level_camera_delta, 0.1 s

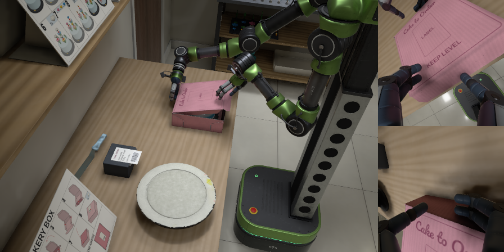R -26 1146 1438, -18 86 -47, 8 49 87, 44, tips 0 -31 130, 12 31 131, -12 30 131. L 234 1059 1388, -44 89 9, 73 30 61, 74, tips 0 46 145, 12 -45 146, -12 -45 146. Base. Camera 1221, 4 68 74, 100 -5 0

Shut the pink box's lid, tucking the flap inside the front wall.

R500500500500500500501t500500499i500500500m500500500 L498512500501500504501t500500500i500501500m500500500 B500500500
